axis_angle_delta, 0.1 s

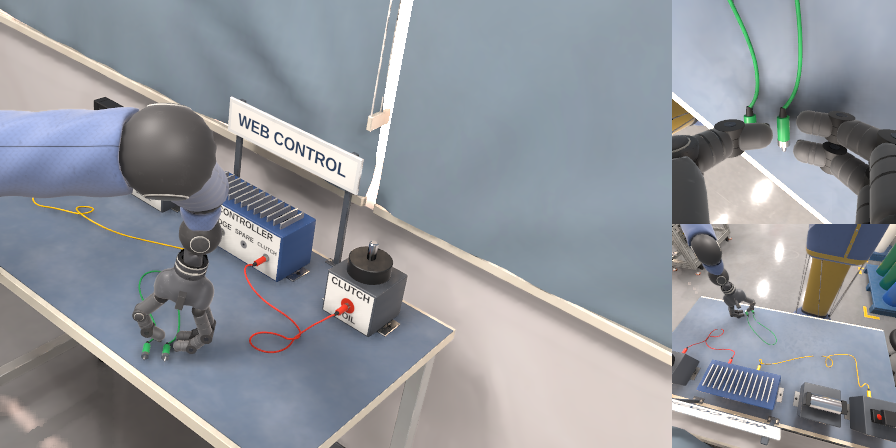R 604 -421 847, -14 13 -98, 67 -72 -18, 20, tips 0 -22 158, 15 20 160, -15 20 160. Camera -152 -1418 1925, 66 54 -52, 69 -71 13

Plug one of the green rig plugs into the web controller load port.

position: -0.1 0.1 -0.2; rotation: 0.88 0.47 0.06 0.3; gripper: 2.0; thumb: 0.0 0.0 0.0; index: 0.0 0.0 0.0; middle: 0.0 0.0 0.0
